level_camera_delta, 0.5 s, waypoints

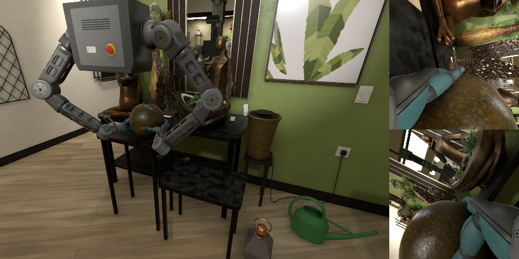R -245 380 1039, -77 -20 60, 61 0 79, 96, tips 13 -36 106, 21 134 104, 4 135 104, -14 133 103. L -328 381 1097, 94 -28 22, 10 -38 -92, 24, tips 70 -89 85, 30 -124 113, 4 -131 120, -21 -125 115. Base. Camera 1168, 1 37 93, 100 -2 0

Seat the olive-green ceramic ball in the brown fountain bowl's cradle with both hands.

R487449502501498501500t502504503i500492506m500493504r501497502 L508451493501501499485t498504505i500512506m501508504r502512505
